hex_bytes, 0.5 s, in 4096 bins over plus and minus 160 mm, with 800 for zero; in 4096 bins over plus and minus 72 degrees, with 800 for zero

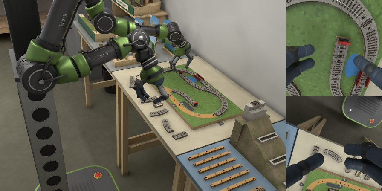R 53 616 885, 0 100 0, -82 0 57, 28, tips 0 -23 129, 12 22 131, -12 22 131. L 236 742 1392, 3 100 0, 87 -3 49, 58, tips 0 38 138, 12 -37 140, -12 -37 140. Base. Camera 1663, 2 55 83, 100 -4 0

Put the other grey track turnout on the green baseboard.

800800800800800800C8D80080080080080080080080080090351D7E380580668A10A80090280E8006DA8158006F1813800800800
